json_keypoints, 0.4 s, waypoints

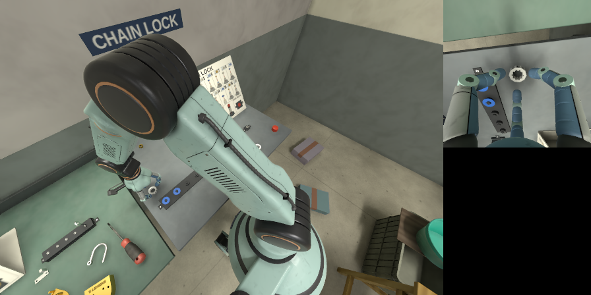R 407 208 38, 0 -1 -100, 81 -59 0, 46, tips 0 -31 146, 27 15 146, -26 15 147. Base. Camera 23 159 672, 41 -41 -82, -71 -71 0
{"arm": {"points": [407.6, 209.0, 157.9, 380.5, 227.2, 37.8, 433.7, 188.7, 37.9], "thumb": [0.0, -31.0, 146.4], "index": [27.0, 15.3, 146.3], "middle": [-26.5, 15.2, 146.7]}, "base": [0.0, 0.0, 0.000]}

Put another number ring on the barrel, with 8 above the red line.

{"arm": {"points": [409.3, 207.4, 136.2, 379.3, 220.7, 16.1, 438.6, 192.0, 16.2], "thumb": [0.0, -31.1, 146.4], "index": [27.1, 15.3, 146.3], "middle": [-27.2, 15.5, 146.6]}}
